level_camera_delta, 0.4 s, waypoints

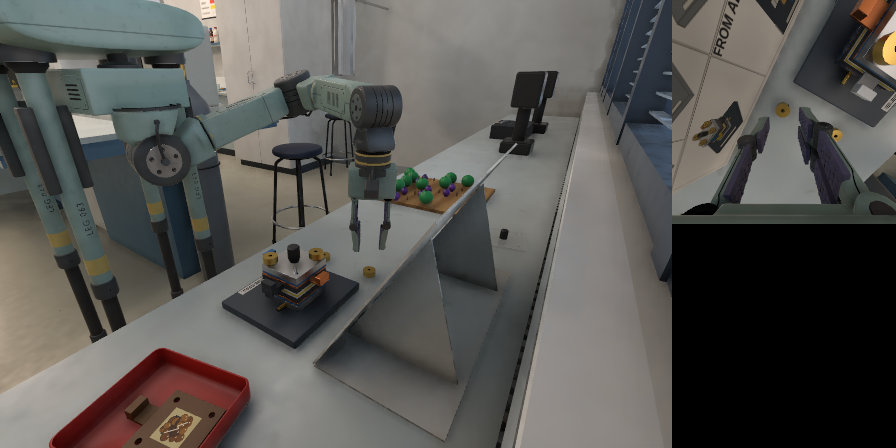R 63 299 579, -1 100 -1, -99 -1 12, 37. Base. Camera 386, 0 42 91, 100 1 0

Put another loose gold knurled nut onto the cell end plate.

R502540501500493499500 B500500500
